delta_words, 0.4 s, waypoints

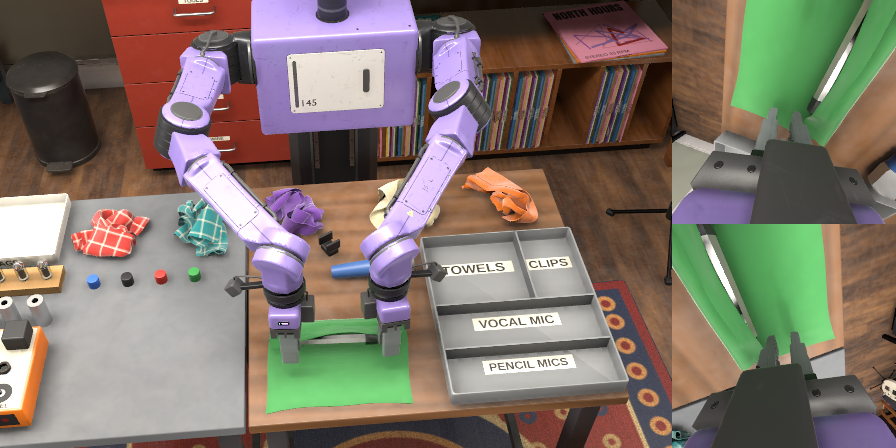R -104 1132 785, 2 98 -18, -3 -18 -98, 20. L 65 1134 798, 1 99 -17, -19 17 97, 20. Base. Camera 1177, -2 72 69, 100 2 0

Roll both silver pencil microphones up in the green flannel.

R right 1 up 11 near 21 tipnear 7 cw 19 tipright 7 open 4 L right 1 up 12 near 21 tipnear 8 ccw 19 tipleft 6 open 4 B500500500
